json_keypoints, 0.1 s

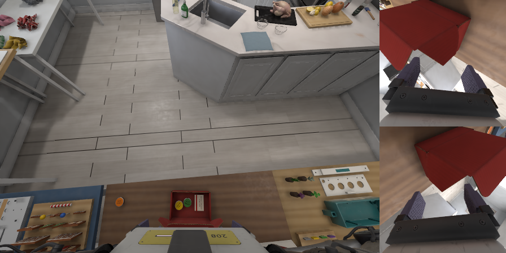R -18 -185 219, 35 60 -72, -10 79 61, 85. L -15 178 218, 34 -61 -72, 11 78 -61, 90. Base. Head 0 69. Camera 216 0 955, 36 0 -93, 0 -100 0
{"right": {"points": [-59.9, -257.0, 305.4, -12.8, -225.9, 187.2, -23.2, -143.5, 251.3]}, "left": {"points": [-55.9, 250.6, 304.2, -8.8, 220.8, 184.5, -20.9, 134.4, 252.1]}, "base": [0.0, 0.0, 0.000], "head": [0.002, 1.198]}

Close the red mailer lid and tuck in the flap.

{"right": {"points": [-79.3, -255.2, 284.6, -0.3, -215.3, 185.5, -44.7, -131.9, 249.2]}, "left": {"points": [-74.5, 247.5, 284.4, 3.3, 207.1, 184.6, -41.8, 124.0, 248.3]}, "base": [0.0, -0.1, 0.000]}
